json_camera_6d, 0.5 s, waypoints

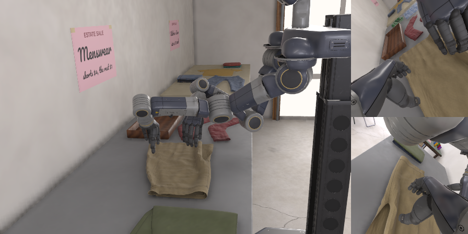R 91 98 1331, 5 96 28, -32 28 -91, 70, tips 15 5 124, 21 90 125, 4 89 125, -12 90 122, -28 92 108. L -85 118 1305, 6 94 32, -9 33 -94, 70, tips 15 -5 124, 21 -89 125, 4 -90 126, -12 -90 122, -27 -91 108. Base. Camera 1357, -5 -95 -30
{"right": {"position": [0.091, 0.098, 1.331], "rotation": [0.947, 0.047, -0.319, -0.319, 0.279, -0.906], "gripper": 0.070, "thumb": [0.015, 0.005, 0.124], "index": [0.021, 0.090, 0.125], "middle": [0.004, 0.089, 0.125], "ring": [-0.012, 0.090, 0.122], "little": [-0.028, 0.092, 0.108]}, "left": {"position": [-0.085, 0.118, 1.305], "rotation": [0.994, -0.024, -0.105, -0.091, 0.327, -0.941], "gripper": 0.070, "thumb": [0.015, -0.005, 0.124], "index": [0.021, -0.089, 0.125], "middle": [0.004, -0.090, 0.126], "ring": [-0.012, -0.090, 0.122], "little": [-0.027, -0.091, 0.108]}, "base": [0.000, 0.000, 0.000]}

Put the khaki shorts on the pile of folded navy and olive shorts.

{"right": {"position": [0.099, 0.137, 1.304], "rotation": [0.977, 0.015, -0.215, -0.210, 0.279, -0.937], "gripper": 0.070, "thumb": [0.015, 0.004, 0.124], "index": [0.021, 0.090, 0.125], "middle": [0.004, 0.090, 0.125], "ring": [-0.012, 0.090, 0.122], "little": [-0.027, 0.091, 0.108]}, "left": {"position": [-0.077, 0.134, 1.343], "rotation": [0.977, 0.016, -0.213, -0.206, 0.326, -0.923], "gripper": 0.070, "thumb": [0.015, -0.004, 0.124], "index": [0.021, -0.089, 0.125], "middle": [0.004, -0.090, 0.126], "ring": [-0.012, -0.090, 0.122], "little": [-0.027, -0.091, 0.108]}, "base": [0.000, 0.000, 0.000]}
